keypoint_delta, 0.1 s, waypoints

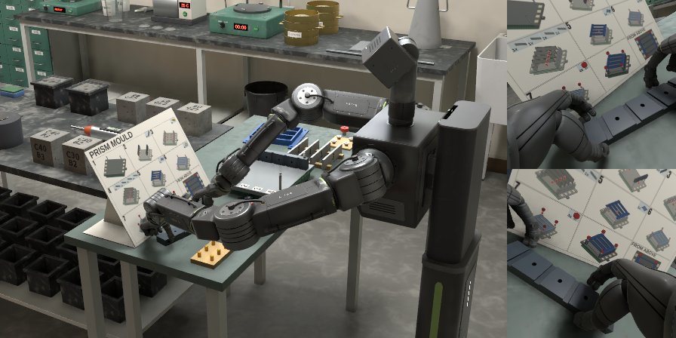R -164 990 1854, -14 98 -15, -71 1 70, 45, tips 13 11 105, 20 69 106, 6 68 105, -8 34 56, -18 33 50. L -261 991 1755, 27 93 27, 71 0 -70, 44, tips 13 -11 104, 20 -68 105, 5 -68 105, -9 -34 55, -18 -32 50. Base. Camera 1815, 0 41 91, 100 1 0

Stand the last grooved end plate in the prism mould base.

R499508498496500506502499499t500503500i500499500m500497500r500500500l500500500 L503507501494500504500500496t500497500i500503500m500503500r500500500l500500500 B500500500
